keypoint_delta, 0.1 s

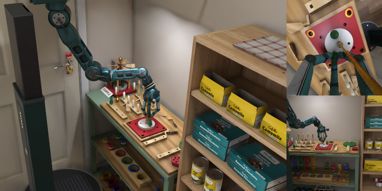R 78 1099 1715, -5 99 -13, -91 0 41, 14, tips 0 -15 152, 15 8 152, -13 7 152. Base. Camera 1193, 2 50 87, 100 -4 0

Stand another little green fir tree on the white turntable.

R500508500488501507514501495t500505498i493495496m507497497
